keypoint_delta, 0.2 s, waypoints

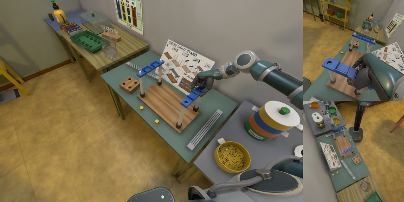R 222 469 421, -25 93 -26, -70 1 72, 19, tips 15 23 124, 15 70 126, 7 44 63, -10 43 56, -22 42 51. Base. Head -15 52. Camera 737, 0 79 61, 100 0 0

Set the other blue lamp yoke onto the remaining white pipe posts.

R501500501490500511510499490t501508499i501492499m500500500r500500500l500500500
